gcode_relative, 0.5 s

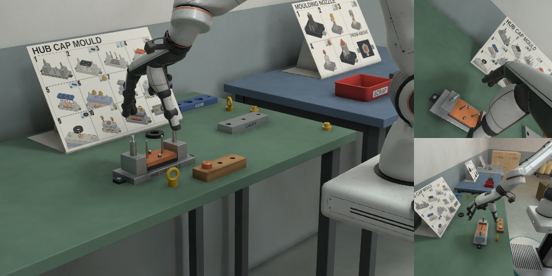R 597 283 140, 1 -5 -100, 100 -5 2, 136, tips 21 -16 175, 34 147 177, 9 149 178, -14 57 93, -30 56 84. Base. Camera -550 1365 608, 63 -71 -32, -75 -67 -1

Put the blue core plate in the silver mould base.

G91 G1 X4.9 Y-55.0 Z-4.9 A0.0 B0.0 C0.0 S112.7
M100 (thumb) 0.2 16.0 1.5
M100 (index) 0.5 -16.9 1.4
M100 (middle) -0.1 -16.4 0.0
